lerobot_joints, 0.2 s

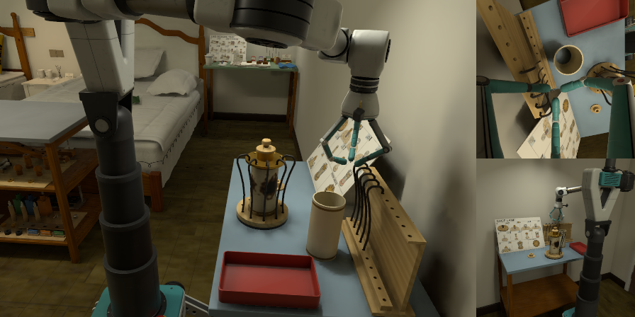R joints 88 29 -103 94 87 -76 -65, 611 -86 228, 1 2 -100, -65 76 1, 22, tips 0 -17 168, 14 8 167, -16 9 168. Torso joints 496. Base. Camera 338 -847 601, 0 91 -42, 100 2 2
{"j1.pos": 87.9, "j2.pos": 29.0, "j3.pos": -102.6, "j4.pos": 94.0, "j5.pos": 86.7, "j6.pos": -75.5, "j7.pos": -64.5, "grip.pos": 12, "thumb_x.pos": 0.0, "thumb_y.pos": -17.2, "thumb_z.pos": 167.9, "index_x.pos": 14.3, "index_y.pos": 8.1, "index_z.pos": 167.3, "middle_x.pos": -15.7, "middle_y.pos": 9.0, "middle_z.pos": 167.7, "t1.pos": 496.1, "forward.pos": 0.0, "left.pos": 0.0, "turn_left.pos": 0.0}

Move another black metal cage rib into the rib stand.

{"j1.pos": 88.9, "j2.pos": 28.6, "j3.pos": -103.0, "j4.pos": 99.5, "j5.pos": 86.4, "j6.pos": -76.0, "j7.pos": -88.3, "grip.pos": 12, "thumb_x.pos": 0.0, "thumb_y.pos": -18.0, "thumb_z.pos": 167.8, "index_x.pos": 14.6, "index_y.pos": 8.2, "index_z.pos": 167.4, "middle_x.pos": -15.6, "middle_y.pos": 8.9, "middle_z.pos": 167.8, "t1.pos": 497.5, "forward.pos": -0.1, "left.pos": 0.0, "turn_left.pos": 0.0}
